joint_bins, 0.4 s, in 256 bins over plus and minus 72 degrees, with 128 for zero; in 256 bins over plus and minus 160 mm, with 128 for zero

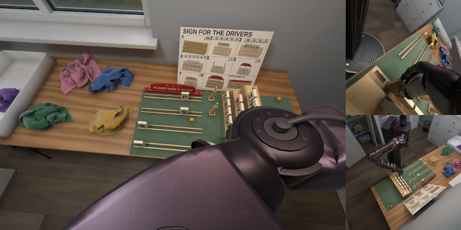R joints 72 123 -139 135 -136 17 148, 106 -335 88, 1 -29 -96, 56 79 -24, 8, tips 13 31 104, 18 52 104, 3 52 102, -8 34 55, -18 33 50. Torso joints 736. Base. Head -32 64. Camera 101 -36 656, 37 -23 -90, -53 -85 0

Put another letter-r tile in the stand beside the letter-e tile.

133 129 124 127 131 129 123 0 128 128 128 128 128 128 128 128 128 128 128 128 128 128 128 127 128 128 128 128 128
